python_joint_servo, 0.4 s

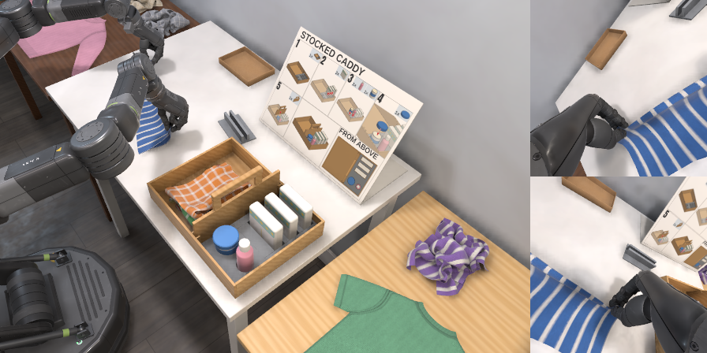R joints 118 16 -105 84 86 -76 78, 570 -24 900, -23 4 -97, 96 -16 -23, 0, tips 14 38 125, 24 47 125, 6 51 125, -10 43 56, -22 42 51. L joints 104 47 -85 77 83 -77 21, 619 296 900, -23 3 -97, -96 15 24, 0, tips 15 -40 124, 25 -49 125, 6 -49 126, -10 -43 56, -22 -42 51. Torso joints 180. Base. Camera 345 -1006 1805, 31 57 -76, 88 -47 1
right.servo_j([2.066, 0.279, -1.838, 1.470, 1.496, -1.333, 1.364])
right.gripper.move(0.000)
right.move_thumb(0.014, 0.038, 0.125)
right.move_index(0.024, 0.047, 0.125)
right.move_middle(0.006, 0.051, 0.125)
right.move_ring(-0.010, 0.043, 0.056)
right.move_little(-0.022, 0.042, 0.051)
left.servo_j([1.811, 0.821, -1.477, 1.337, 1.442, -1.342, 0.368])
left.gripper.move(0.000)
left.move_thumb(0.015, -0.040, 0.124)
left.move_index(0.025, -0.049, 0.125)
left.move_middle(0.006, -0.049, 0.126)
left.move_ring(-0.010, -0.043, 0.056)
left.move_little(-0.022, -0.042, 0.051)
torso.move(0.180)
base.move(0.000, 0.000, 0.000)

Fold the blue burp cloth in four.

right.servo_j([2.023, 0.240, -1.854, 1.320, 1.548, -1.311, 1.248])
right.move_thumb(0.020, 0.077, 0.103)
right.move_index(0.017, 0.029, 0.115)
right.move_middle(0.004, 0.033, 0.114)
right.move_ring(-0.011, 0.042, 0.056)
right.move_little(-0.021, 0.041, 0.051)
left.servo_j([1.817, 0.718, -1.534, 1.159, 1.484, -1.329, 0.293])
left.move_thumb(0.020, -0.077, 0.103)
left.move_index(0.017, -0.030, 0.115)
left.move_middle(0.004, -0.031, 0.114)
